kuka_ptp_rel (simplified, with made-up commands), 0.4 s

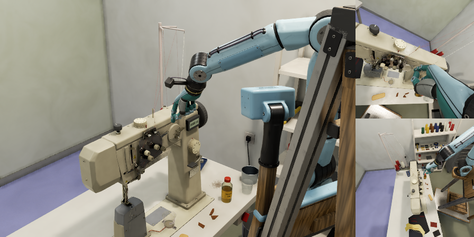R joints -11 -5 33 121 -22 45 58, 532 221 504, -17 2 -99, 99 1 -17, 0, tips 33 78 94, 29 110 122, 5 40 64, -10 37 59, -22 37 55. Torso joints 736. Camera -500 757 1054, 82 -40 -41, -44 -90 0

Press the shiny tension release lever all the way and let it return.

PTP_REL {A1 -0.41, A2 -1.79, A3 -0.19, A4 0.63, A5 1.49, A6 0.74, A7 -0.82}
